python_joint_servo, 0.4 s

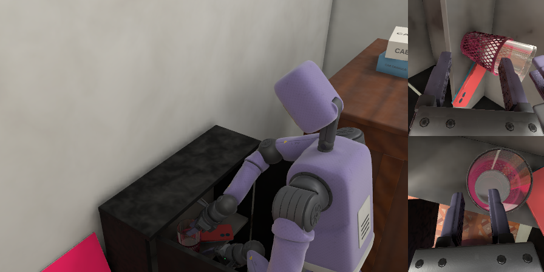R joints 83 1 -117 77 27 -55 -88, 453 78 610, 63 18 -75, 33 -94 5, 26. L joints 3 26 -44 108 -38 -59 -28, 348 119 563, 77 12 -62, 63 -9 77, 51. Torso joints 171. Camera -188 870 1584, 51 -69 -52, -80 -59 -1
right.servo_j([1.457, 0.010, -2.040, 1.348, 0.464, -0.959, -1.542])
right.gripper.move(0.026)
left.servo_j([0.051, 0.456, -0.759, 1.889, -0.655, -1.031, -0.480])
left.gripper.move(0.051)
torso.move(0.171)

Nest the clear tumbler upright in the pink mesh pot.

right.servo_j([1.417, 0.079, -2.022, 1.572, 0.370, -1.305, -1.276])
left.servo_j([0.051, 0.456, -0.759, 1.889, -0.654, -1.032, -0.481])
